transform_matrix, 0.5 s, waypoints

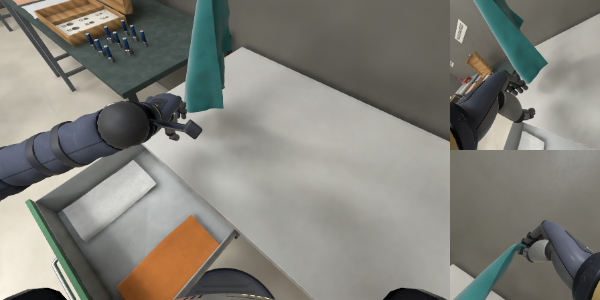R 652 -1 1391, 68 -36 -64, 56 -30 77, 0, tips 17 40 125, 21 55 127, 4 49 127, -12 47 121, -28 49 109. L 497 120 1003, 26 -4 -97, -96 14 -26, 47, tips 15 -16 124, 21 -78 126, 4 -78 125, -13 -79 122, -28 -80 109. Base. Head 0 54. Camera 124 0 1409, 59 0 -81, 0 -100 0
right matrix: 0.466 0.563 0.683 0.652 0.885 -0.301 -0.355 -0.001 0.006 0.770 -0.638 1.391; gripper: 0.000; thumb: 0.017 0.040 0.125; index: 0.021 0.055 0.127; middle: 0.004 0.049 0.127; ring: -0.012 0.047 0.121; little: -0.028 0.049 0.109
left matrix: -0.146 -0.955 0.258 0.497 -0.989 0.141 -0.037 0.120 -0.001 -0.260 -0.966 1.003; gripper: 0.047; thumb: 0.015 -0.016 0.124; index: 0.021 -0.078 0.126; middle: 0.004 -0.078 0.125; ring: -0.013 -0.079 0.122; little: -0.028 -0.080 0.109
base: 0.000 0.000 0.000
head: 0.000 0.942

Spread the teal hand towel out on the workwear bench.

right matrix: 0.465 0.563 0.683 0.652 0.885 -0.302 -0.354 -0.003 0.007 0.770 -0.638 1.391; thumb: 0.020 0.080 0.102; index: 0.018 0.029 0.115; middle: 0.005 0.036 0.119; little: -0.028 0.050 0.109
left matrix: -0.146 -0.955 0.258 0.497 -0.989 0.141 -0.036 0.119 -0.002 -0.260 -0.966 1.004; gripper: 0.046; index: 0.021 -0.077 0.126; little: -0.027 -0.080 0.109
base: 0.000 0.000 -0.264
head: 0.000 0.940
